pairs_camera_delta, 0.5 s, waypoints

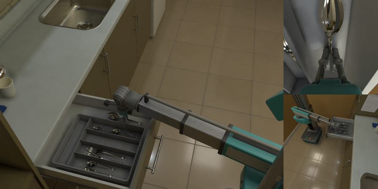R -80 122 1487, 5 61 79, 27 -77 58, 7. Camera 1210, -3 -66 -75

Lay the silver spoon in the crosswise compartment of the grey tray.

position x=-2 y=-41 z=-45 grip=-7
